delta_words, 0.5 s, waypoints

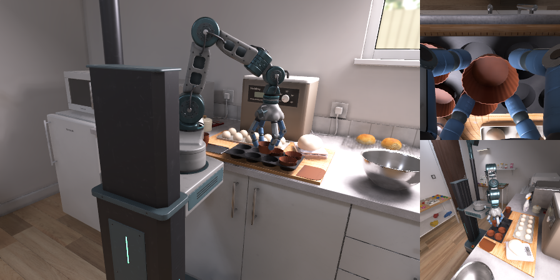R 233 328 997, -1 100 0, -23 0 97, 65, tips 0 -42 157, 42 0 158, 0 42 158, -41 0 158. Base. Camera 1281, 1 31 95, 100 -2 0

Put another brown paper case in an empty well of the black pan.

R right 19 near 13 tipaway 0 close 15t500501500i497500499m500497499r503500499 B500500500
